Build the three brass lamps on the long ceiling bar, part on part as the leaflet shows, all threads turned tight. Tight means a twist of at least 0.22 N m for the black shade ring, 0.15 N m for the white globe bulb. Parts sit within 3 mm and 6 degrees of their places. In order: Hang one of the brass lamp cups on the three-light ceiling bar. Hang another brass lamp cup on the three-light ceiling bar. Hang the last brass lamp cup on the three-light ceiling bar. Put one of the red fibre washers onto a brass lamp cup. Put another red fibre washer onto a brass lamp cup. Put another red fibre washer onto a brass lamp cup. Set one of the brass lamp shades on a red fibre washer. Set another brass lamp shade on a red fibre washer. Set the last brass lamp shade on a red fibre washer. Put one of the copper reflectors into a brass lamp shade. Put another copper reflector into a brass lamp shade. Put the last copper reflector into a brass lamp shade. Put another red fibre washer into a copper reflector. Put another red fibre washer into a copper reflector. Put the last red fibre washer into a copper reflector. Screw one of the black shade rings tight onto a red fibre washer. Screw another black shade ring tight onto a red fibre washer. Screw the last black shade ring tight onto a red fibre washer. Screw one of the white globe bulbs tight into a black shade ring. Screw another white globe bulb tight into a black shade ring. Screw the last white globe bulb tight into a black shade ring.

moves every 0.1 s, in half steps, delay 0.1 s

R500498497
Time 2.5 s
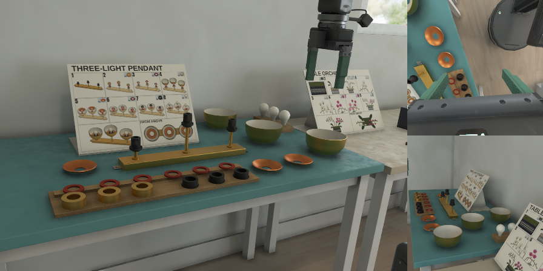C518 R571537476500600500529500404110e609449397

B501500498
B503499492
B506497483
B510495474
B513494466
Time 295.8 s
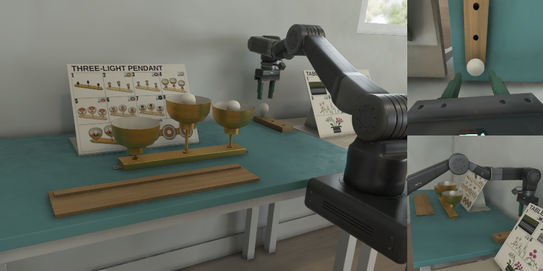C518 R570582657500600500418500443054e581514565

hold
R497498498
hold
hold
R501514496
R501532496
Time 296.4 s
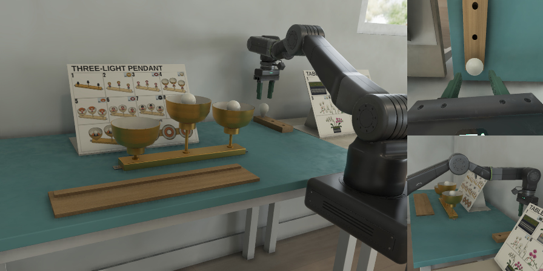C518 R569582657500600500418500443054e581514565

R502548497
R502552497
R502544497
R500526497501500498497
R498512499
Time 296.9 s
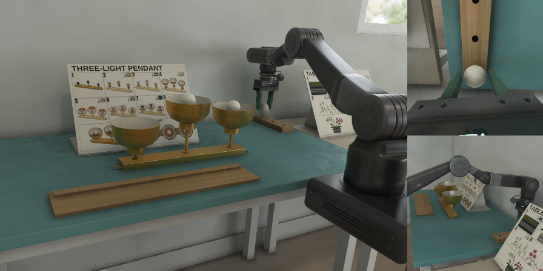C518 R569594656500600500417500444054e580516566

R500502497500500500500
hold
R501498498500500500497
hold
R500498497500500500497
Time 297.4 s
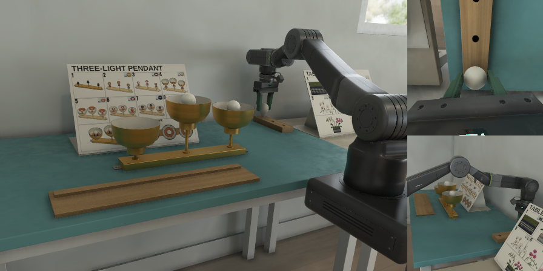C518 R569595657500600500417500444048e580517566

hold
R500498497500500500497
hold
R500498497500500500497
hold
R500496497500500500497
R500482497500500500497
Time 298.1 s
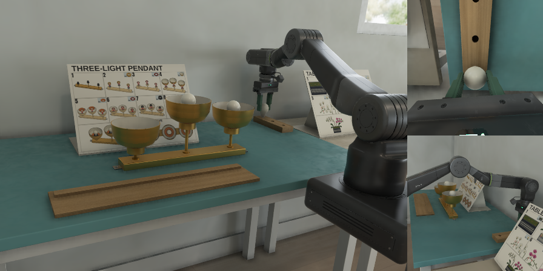C518 R569595656500600500417500444043e580517566

R500464497500498500497
R495448494502496501497
R489442484502490501497
R472444461500474500497
R453450440500458500497
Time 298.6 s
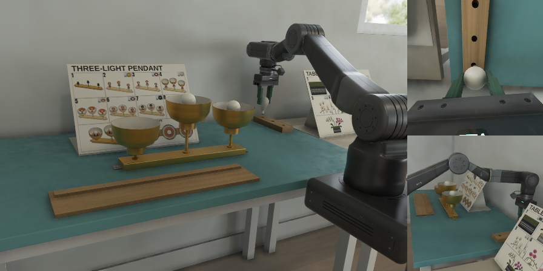C518 R568586655500600500420500440043e580512564

R436456422500446500497
R430462413500440500497
R427466410500438500500
R429466412500438500500
R429466412500436500500
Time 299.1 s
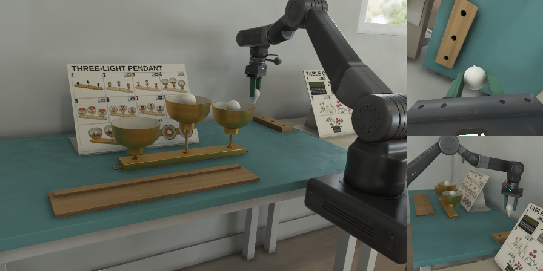C518 R555576638500600500452500412043e574490549

R429466412500436500500
R430464410498438499500
R430464410498438499500
R429466412500436500497
R429466412500436500497
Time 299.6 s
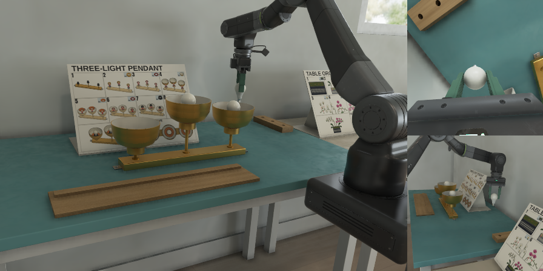C518 R534566612500600500514500401043e568476531

R430466410499438502500
R430466410499438502497
R430466413500438500497
R430466413500438500500
R430466413500436500497
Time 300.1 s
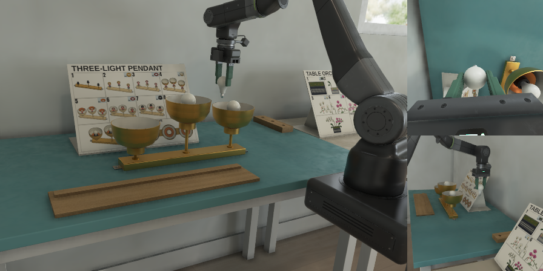C518 R515558588500600501566500425043e565468515

R430466413499436502497
R430466410497438500500
R432466411500438500500
R430466413500438500497
R430468413499438502500
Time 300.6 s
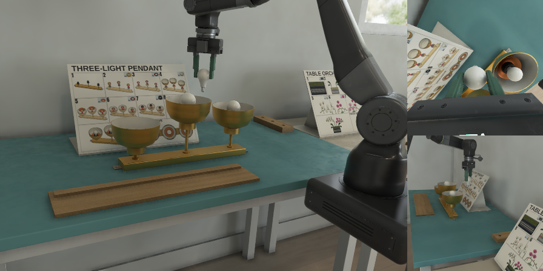C518 R499550566500600500595500469043e561464502

R429476412499436502497
R430484410500436500497
R430490410500436500500
R430496410499436502500
R430502410499436502500
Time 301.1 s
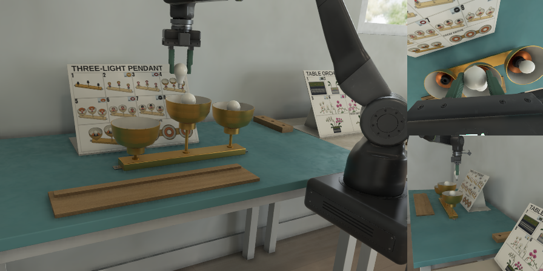C518 R478544540500600501594499533043e554465492

R430508410500436500500
R433526412500438500500
R437548418499440502497
R441564426499446502497
R449574434499452502497
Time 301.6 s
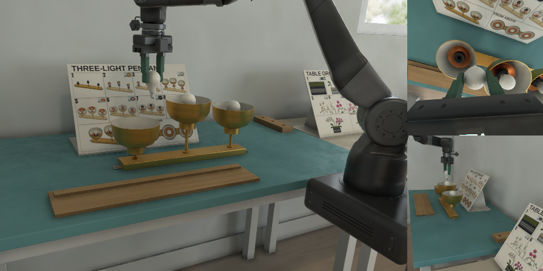C518 R459550516500600500560499580043e543471483

R466580455500468500497
R485578476500484500497
R496564492499494502497
R501546498499498502497
R503522500499500502497
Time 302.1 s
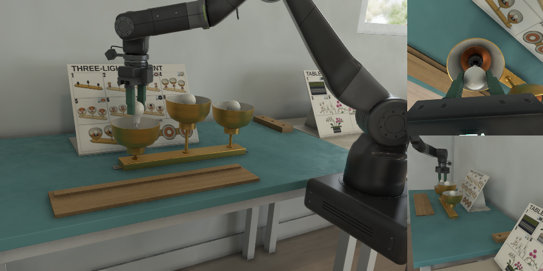C518 R451570506500600500538500593043e534479479

R503506500500502500497
R503496500500502500497
R503498500500500500497
R502498501
R500500503
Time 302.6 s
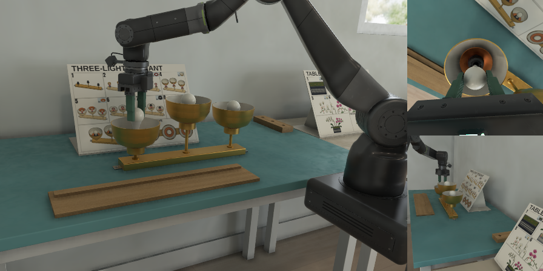C518 R451573506500600500538500593043e533480479

R499502504
R500504503502500501497
R502502501502500501497
R503504500500500500497
R503510500500500500497
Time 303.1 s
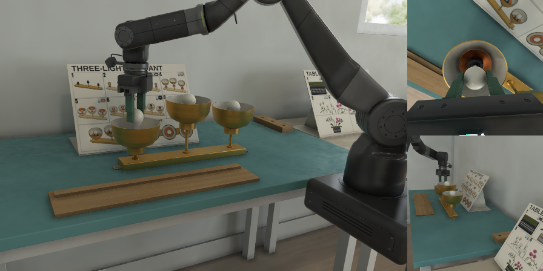C518 R451574507500600500538500593043e533480479

R503514500500500500497
R501514498500508500497
R501508498500550500497
R503502500499594502500
R500498500500616503500
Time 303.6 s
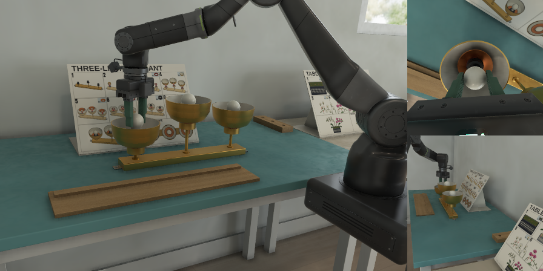C518 R451577507501600500551500586043e531481480

R500498500500620500500
R500498500500620500500
R500498500500620500500
R500498500502620501500
R500498500502622501500
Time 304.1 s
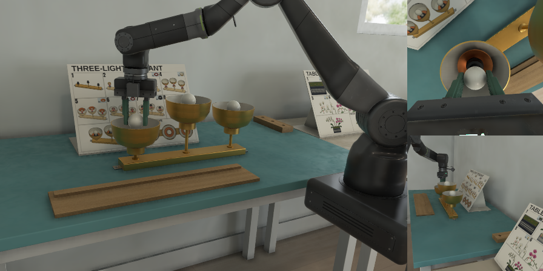C518 R451578507500600500599500484043e531481480

R500498500500622500500
R500498500499620502500
R500498500500620503500
R500498500502622501500
R500498500500622500500
